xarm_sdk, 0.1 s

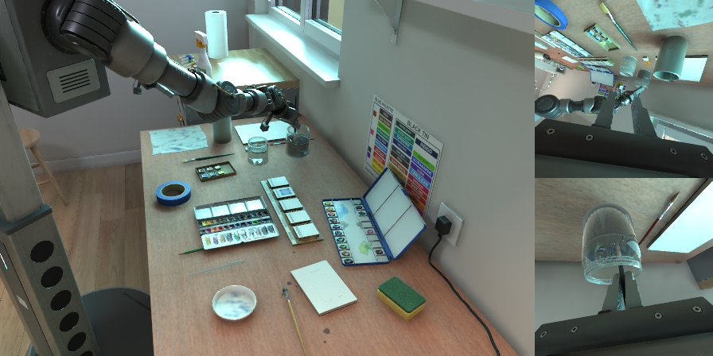R 796 -310 116, 69 -12 -71, 17 99 0, 6. L 582 104 222, 12 -87 -47, 98 18 -9, 26. Base. Camera -455 -1044 786, 70 48 -53, 57 -82 0
right.set_servo_cartesian([796.1, -310.5, 115.5, -179.8, 44.6, 170.4])
right.set_gripper_position(50)
left.set_servo_cartesian([582.0, 104.0, 222.1, -168.8, 61.3, 110.4])
left.set_gripper_position(203)
base.move(0.0, 0.0, 0.0)

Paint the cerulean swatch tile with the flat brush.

right.set_servo_cartesian([806.9, -319.4, 116.1, -179.8, 44.5, 170.4])
right.set_gripper_position(0)
left.set_servo_cartesian([581.9, 103.8, 222.1, -168.8, 61.3, 110.4])
